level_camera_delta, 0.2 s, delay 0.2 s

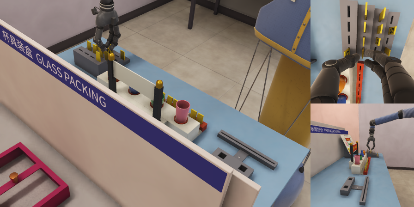R -175 808 1316, -4 100 -4, 65 6 76, 12, tips 0 -18 177, 15 17 178, -15 17 178. Base. Camera 942, 4 65 76, 100 -6 0

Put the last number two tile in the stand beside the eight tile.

R499500498500500500501t500500500i500501500m500500500 B500500500
